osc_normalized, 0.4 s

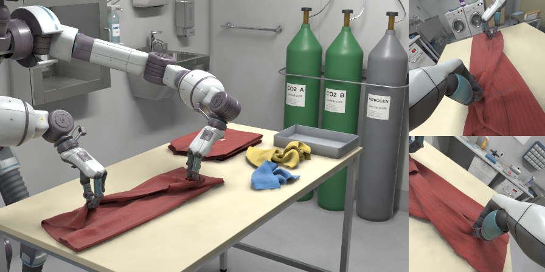R 682 -130 57, 1 -1 -100, 100 0 1, 0, tips 18 49 154, 25 66 155, 6 64 154. L 798 223 66, -26 0 -97, -24 97 7, 0, tips 20 -49 154, 32 -60 154, 6 -63 154. Base. Camera 1918 -1256 764, -56 77 -29, 81 59 0

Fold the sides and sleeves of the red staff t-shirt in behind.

[-0.005, -0.020, 0.034, 0.000, 0.000, 0.000, 1.00, 0.000, 0.000, 0.000, 0.000, 0.000, 0.000, 0.000, 0.000, 0.000, 0.000, 0.000, 0.000, 0.000, 0.000, 0.000, 0.99, 0.000, 0.000, 0.000, 0.000, 0.000, 0.000, 0.000, 0.000, 0.000, 0.000, 0.000, 0.000]
